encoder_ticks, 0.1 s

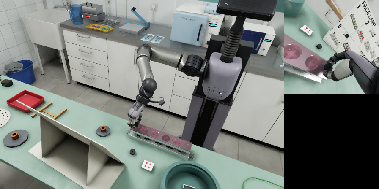R joints 151 81 26 120 64 62 -119, 472 -313 80, -1 0 -100, 96 -29 -1, 22, tips 12 21 104, 20 55 105, 6 57 105, -8 36 47. Torso joints 727. Base. Camera 1072 -44 765, -74 -30 -61, -42 91 5
3772,2965,2340,3413,2774,2757,692,22,12,21,104,20,55,105,6,57,105,-8,36,47,727,0,0,2048

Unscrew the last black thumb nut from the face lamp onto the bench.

3675,2787,2386,3398,2784,2906,1140,30,12,17,104,19,60,105,6,62,105,-8,35,48,727,0,0,2048
